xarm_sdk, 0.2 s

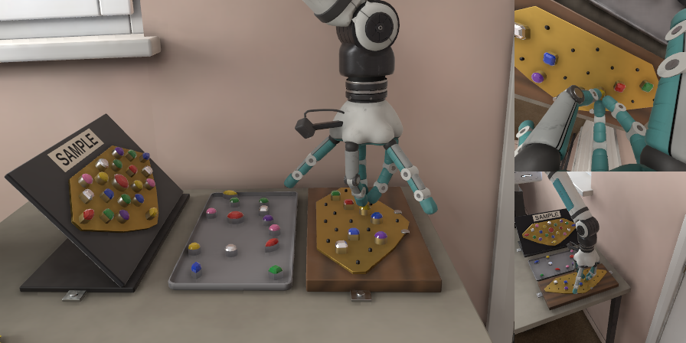R 699 209 794, 0 0 -100, 53 85 0, 5, tips 0 -11 146, 113 -36 129, 7 8 147, -7 8 147, -112 -36 130. Base. Camera 598 -587 1100, -8 95 -31, 100 6 -5
arm.set_servo_cartesian([698.6, 209.0, 793.8, -179.9, 0.2, 148.2])
arm.set_gripper_position(28)
arm.move_thumb(0.0, -10.8, 146.2)
arm.move_index(112.8, -36.4, 129.2)
arm.move_middle(7.0, 8.2, 146.5)
arm.move_ring(-6.9, 7.6, 146.7)
arm.move_little(-112.2, -36.5, 129.5)
base.move(0.0, 0.0, 0.0)

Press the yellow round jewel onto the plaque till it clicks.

arm.set_servo_cartesian([698.3, 209.3, 786.8, -179.9, 0.2, 148.2])
arm.set_gripper_position(0)
arm.move_thumb(0.0, -8.6, 144.9)
arm.move_index(109.8, -35.7, 131.9)
arm.move_middle(4.6, 5.8, 145.2)
arm.move_ring(-4.2, 6.2, 145.0)
arm.move_little(-110.3, -36.0, 131.8)
